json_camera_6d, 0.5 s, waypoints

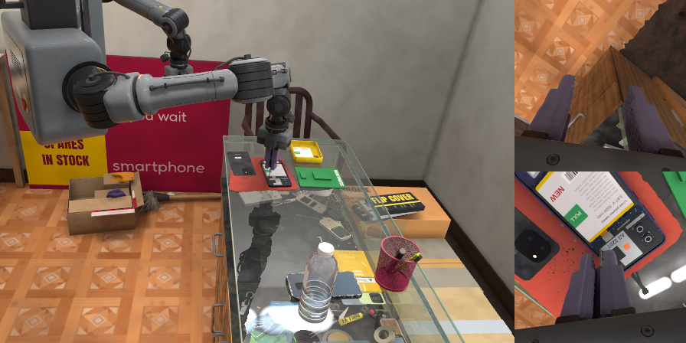R 44 -22 1456, -10 86 50, 92 26 -28, 9. L -295 -276 1747, -9 86 49, 82 -22 53, 50. Base. Camera 1723, 9 -86 -50
{"right": {"position": [0.044, -0.022, 1.456], "rotation": [0.369, -0.437, 0.820, 0.925, 0.263, -0.276], "gripper": 0.009}, "left": {"position": [-0.295, -0.276, 1.747], "rotation": [-0.562, -0.454, 0.692, 0.822, -0.217, 0.526], "gripper": 0.050}, "base": [0.000, 0.000, 0.000]}

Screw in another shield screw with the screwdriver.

{"right": {"position": [0.045, -0.019, 1.454], "rotation": [0.996, 0.079, 0.045, -0.001, 0.506, -0.863], "gripper": 0.000}, "left": {"position": [-0.296, -0.276, 1.746], "rotation": [-0.562, -0.454, 0.692, 0.822, -0.216, 0.526], "gripper": 0.050}, "base": [0.000, 0.000, 0.000]}
